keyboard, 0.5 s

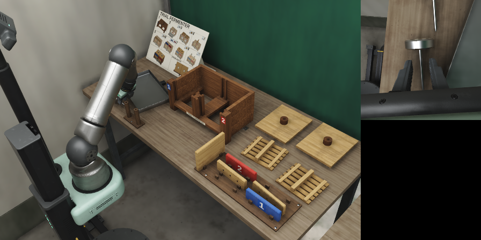R -411 1202 1545, -36 89 29, 62 0 78, 27. Base. Camera 1234, -6 66 75, 100 9 0

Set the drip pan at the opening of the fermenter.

> d81 r32 w43 k5 e9 l3
